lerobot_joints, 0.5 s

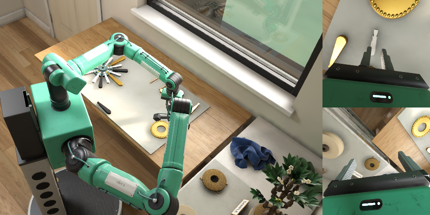R joints 118 57 -88 113 -66 106 -108, 478 -282 1111, 1 1 -100, 22 98 1, 110. L joints 93 26 -101 87 93 -81 113, 641 102 841, 0 0 -100, -80 61 0, 25. Torso joints 535. Base. Camera 12 -1039 2317, 29 59 -75, 92 -38 6
{"right_j1.pos": 118.1, "right_j2.pos": 57.2, "right_j3.pos": -88.2, "right_j4.pos": 112.6, "right_j5.pos": -66.0, "right_j6.pos": 106.3, "right_j7.pos": -107.9, "right_grip.pos": 100, "left_j1.pos": 93.1, "left_j2.pos": 26.2, "left_j3.pos": -101.0, "left_j4.pos": 86.7, "left_j5.pos": 93.2, "left_j6.pos": -80.6, "left_j7.pos": 112.8, "left_grip.pos": 23, "t1.pos": 534.9, "forward.pos": 0.0, "left.pos": 0.0, "turn_left.pos": 0.0}

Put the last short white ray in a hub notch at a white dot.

{"right_j1.pos": 118.2, "right_j2.pos": 57.2, "right_j3.pos": -88.2, "right_j4.pos": 112.5, "right_j5.pos": -65.9, "right_j6.pos": 106.4, "right_j7.pos": -108.0, "right_grip.pos": 100, "left_j1.pos": 92.3, "left_j2.pos": 24.8, "left_j3.pos": -101.5, "left_j4.pos": 85.4, "left_j5.pos": 92.6, "left_j6.pos": -79.5, "left_j7.pos": 112.9, "left_grip.pos": 23, "t1.pos": 533.1, "forward.pos": 0.0, "left.pos": 0.0, "turn_left.pos": 0.0}
